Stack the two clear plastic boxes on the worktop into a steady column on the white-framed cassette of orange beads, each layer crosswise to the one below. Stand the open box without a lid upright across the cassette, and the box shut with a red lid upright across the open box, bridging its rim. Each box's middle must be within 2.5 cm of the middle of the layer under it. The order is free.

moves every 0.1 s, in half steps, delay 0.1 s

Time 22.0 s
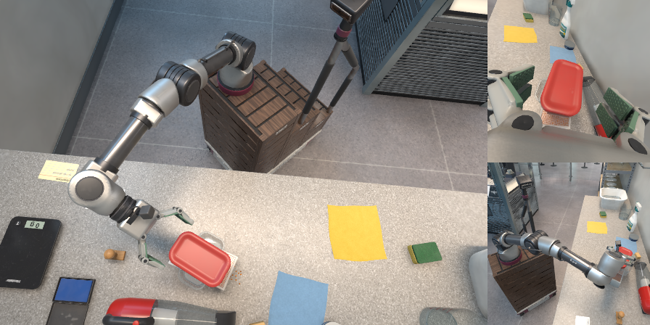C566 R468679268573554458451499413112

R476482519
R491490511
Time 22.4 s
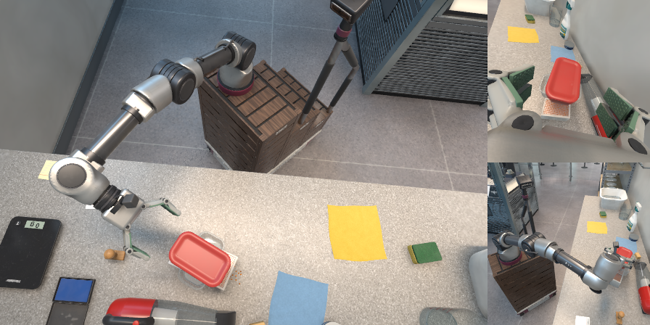C566 R461675271573553458451499413112

hold
hold
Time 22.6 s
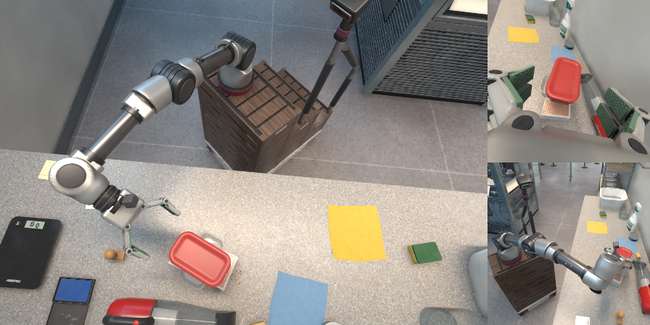C566 R461675271573553458451499413112

R502496502
hold
hold
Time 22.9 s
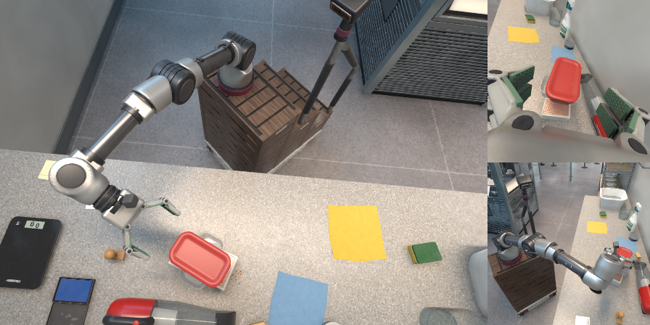C566 R461675271573553458451499413112

hold
hold
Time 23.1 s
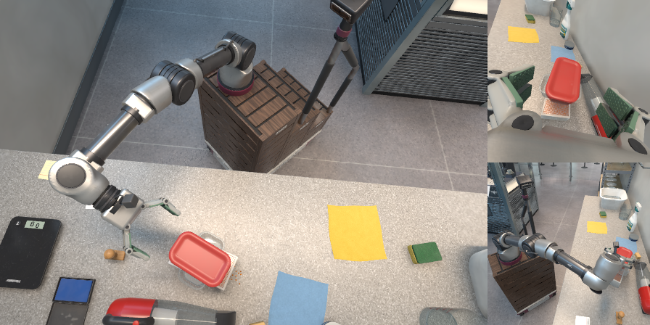C566 R461675271573553458451499413112

hold
hold
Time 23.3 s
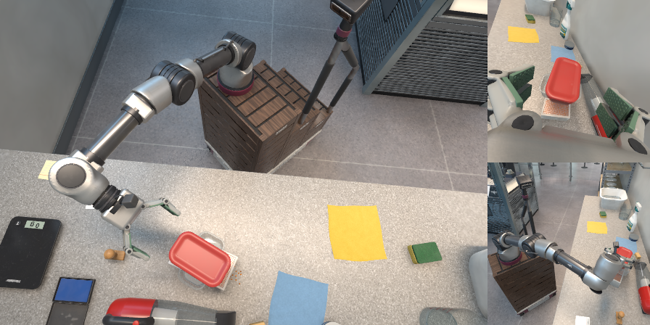C566 R461675271573553458451499413112

hold
hold
